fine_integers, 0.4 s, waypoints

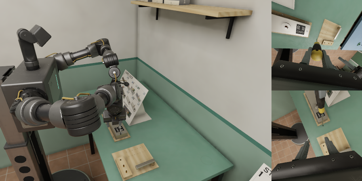R 433 -203 242, -1 42 -91, 100 0 -1, 53. L 477 -38 241, 0 -44 -90, 26 -87 42, 32. Base. Camera 369 -992 874, 20 86 -48, 98 -22 1
43308,-20343,24160,-19801,-19740,-4241,5312,47671,-3839,24065,26704,3522,-842,3238,0,0,0

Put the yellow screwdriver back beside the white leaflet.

46770,-11787,24465,-17754,-17789,-7030,5312,47220,-3599,23711,22503,12661,-4138,3,0,0,-1
